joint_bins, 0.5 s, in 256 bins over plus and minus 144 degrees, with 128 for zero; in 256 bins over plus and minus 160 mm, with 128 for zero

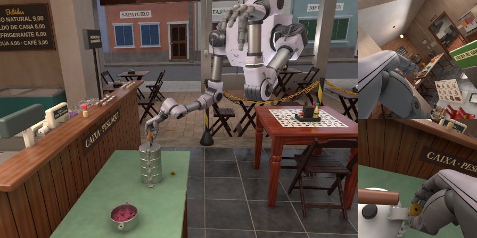R joints -5 7 91 -24 -60 79, 451 -383 1023, 23 12 -96, 44 -90 -1, 22, tips 14 28 125, 22 65 125, 5 65 125, -12 43 56, -27 39 52. L joints 52 3 126 0 -106 0, 566 291 1588, 57 5 -82, -82 -2 -57, 96, tips 15 12 123, 26 -105 124, 5 -106 125, -16 -106 122, -40 -102 103. Torso joints 748. Base. Camera 1230 825 1601, -60 -73 -31, -77 64 -3

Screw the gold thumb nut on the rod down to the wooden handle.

127 144 130 179 136 70 64 128 126 127 128 129 128 128 128 128 128 128 128 128 128 128 128 128 128 128 128 128 255 128 128 128 128 128 128 128 128 128 128 128 128 128 128 128 128 128 128 128
